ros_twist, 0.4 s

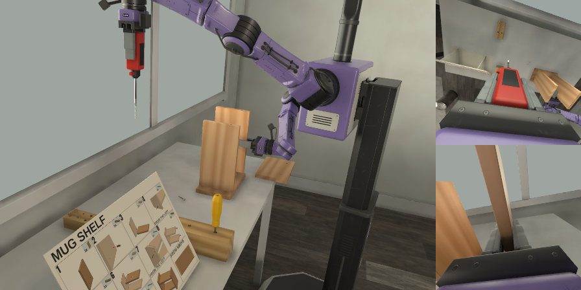R 419 20 946, 98 21 0, 21 -98 0, 22. L 532 550 1332, 0 0 -100, 25 -97 0, 46. Base. Camera -218 1367 1458, 45 -82 -34, -86 -50 7

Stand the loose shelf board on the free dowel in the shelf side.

right_twist: {linear: {x: 0.002, y: -0.005, z: -0.021}, angular: {x: 0.02, y: 0.00, z: -0.02}}
right_gripper: {position: 0.000}
left_twist: {linear: {x: 0.000, y: 0.000, z: 0.000}, angular: {x: 0.00, y: 0.00, z: 0.00}}
left_gripper: {position: 0.036}
cmd_vel: {linear: {x: 0.000, y: 0.000}, angular: {z: 0.000}}
